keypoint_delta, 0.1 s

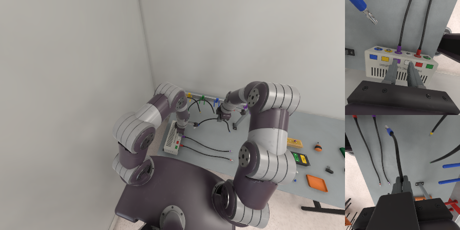R 315 649 419, 2 100 7, 14 -8 99, 7. L 62 763 377, 1 100 1, -27 1 -96, 28. Base. Camera 1686, 0 82 57, 100 0 0

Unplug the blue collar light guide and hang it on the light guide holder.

R487455508505499521503498506 L460503475498499498498500498 B500500500
